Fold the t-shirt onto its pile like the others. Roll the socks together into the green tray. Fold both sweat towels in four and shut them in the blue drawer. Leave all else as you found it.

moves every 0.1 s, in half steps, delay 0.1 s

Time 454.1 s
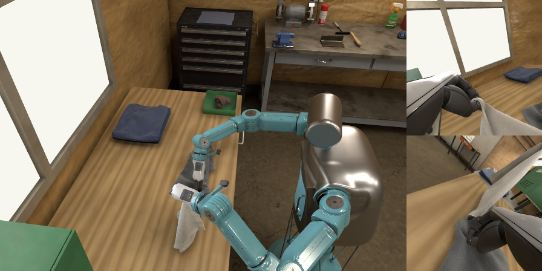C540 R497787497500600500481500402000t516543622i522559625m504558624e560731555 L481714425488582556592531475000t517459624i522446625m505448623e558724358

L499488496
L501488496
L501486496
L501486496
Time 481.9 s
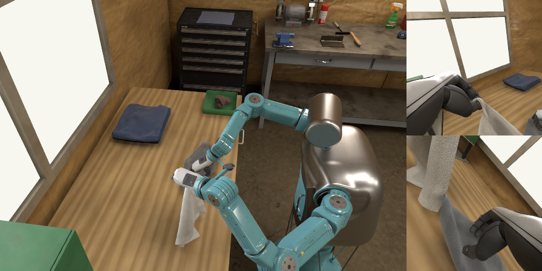C540 R497773497501600504401501490033t515523625i521571625m504571626e560711558 L485693423490580558592530475000t517459624i522446625m505448623e554715362

R499496504
R501486508498500501500t500496500i500503500m500503500
R505470515496500501500t500496500i500503500m500504500
R507458521496500501500t500496500i500503500
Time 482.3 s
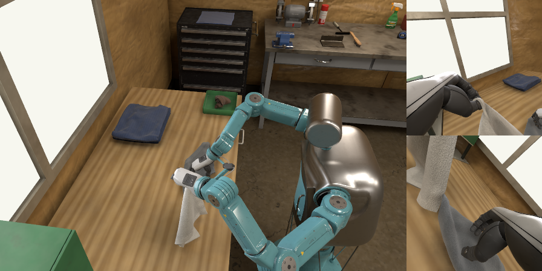C540 R497771498501600503401501490040t515519625i521574625m504574626e561710559 L485693423490580559592530475000t517459624i522446625m505448623e554715362

R506456523496500499500t500496500i500504500m500504500
R505462520496500499500t500497500
R503472516
R503484509498500501500i500501500
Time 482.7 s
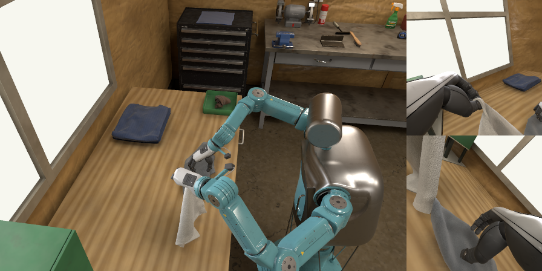C540 R498762502500600500401500490048t515515625i521578625m504579626e564707565 L485693423490580559592530475000t517459624i522446625m505448623e554715362

Re503492503
hold
hold
hold
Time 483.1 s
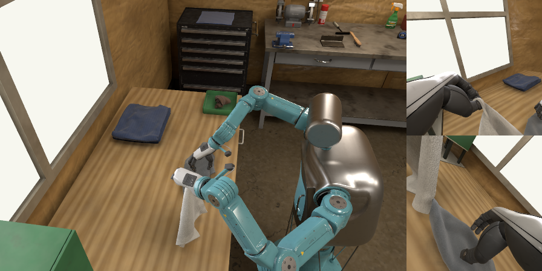C540 R499761503500600500401500490049t515515625i521579625m504579626e565705566 L485693423490580558592530475000t517459624i522446625m505448623e554715362

hold
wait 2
R502496506t500499500i500501500m500501500 L503496503499498503500
R506490513501500502500t500498500i500502500m500502500 L507488508497496505500
R513478525499502504500 L511478515494494508500
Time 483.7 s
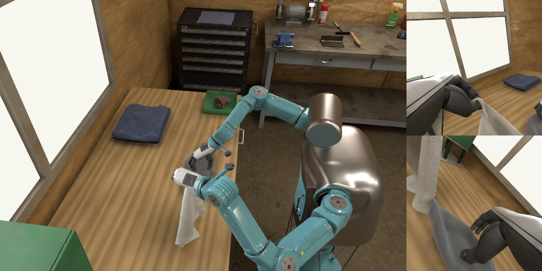C540 R499761503500600500401500490050t515515625i521579625m504579626e565705566 L485693423489581558592530475000t517459624i522446625m505448623e554715362

R518470534499506504500t500498500i500502500m500502500 L515468520491492511500
R523464543499506504500t500497500i500502500m500502500 L519458525488490515500
R524460547499506504500i500502500 L522452526489488516500
R527458548500506506500t500497500i500503500m500502500 L522448526489486518500
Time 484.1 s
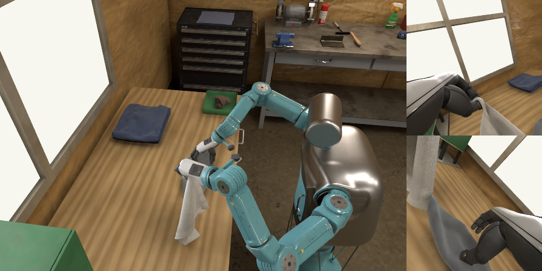C540 R502755510497600500400497492054t515512625i521581625m504582626e570703573 L487686427480583552591536478000t517459624i522446625m505448623e553711364

R526460546500506506500m500502500e538482538 L522448526487486519500
R525464542500506506500e537480534 L522446526487488519500e499458515
R524466540499506504500 L521444525487488519500e498458518
R524464538500506506500 L520442523487486519500
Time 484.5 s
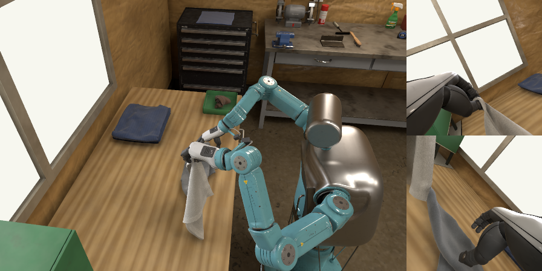C540 R507747520492600499400492497059t515510625i521584625m504584626e578699581 L491676432464583543587546483000t517459624i522446625m505448623e552704367

R524464538502506506500 L518442521487486519500
R521464537503506508500 L516440522488486521500
R522466535500504506500 L517438520488486521500
R522468535500504506500 L515436520486486522500
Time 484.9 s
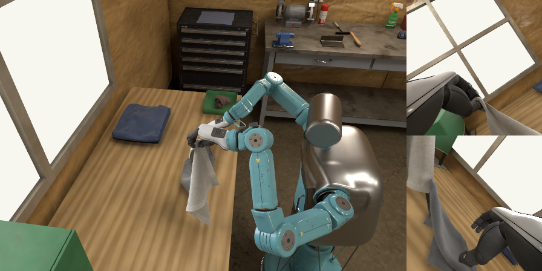C540 R512740528487599501401487501060t515510625i521584625m504584626e585698587 L494663436449580531581557487000t517459624i522446625m505448623e551695373

R522470533500504506500 L515436520486486522500
R520472529500506506500 L515436520488488521500
R520476527500506506500 L515436518490490520500
R516480522500504506500 L515438518493490522500e511460526
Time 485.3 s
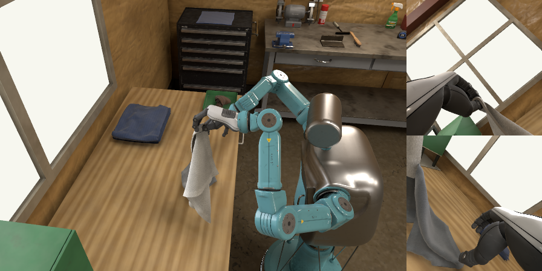C540 R516733535482598501402482504060t515510625i521584625m504584626e593697592 L497650440435574518573568489000t517459624i522446625m505448623e551685380

R515484518501504504500 L515438518494490521500e513462525
R514486516501504504500 L515438518496492520500e513466525
R513490514501504504500 L513438519498492520500
R511490515499504503500 L513438519499492522500
